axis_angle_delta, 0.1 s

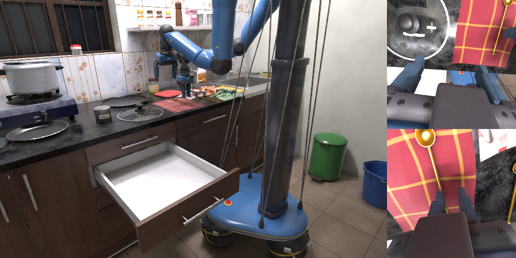R 476 105 849, 0 0 -100, -5 -100 0, 26. L 407 297 991, 22 -3 -98, -12 -99 0, 94. Base. Camera -615 993 1182, 70 -61 -37, -66 -75 -4

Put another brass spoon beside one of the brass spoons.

right position: -2.0 -3.1 0.7; rotation: 0.59 0.42 0.69 0.3
left position: -0.1 -0.1 0.1; rotation: 0.90 -0.43 0.10 0.1
base: 0.0 0.0 0.0
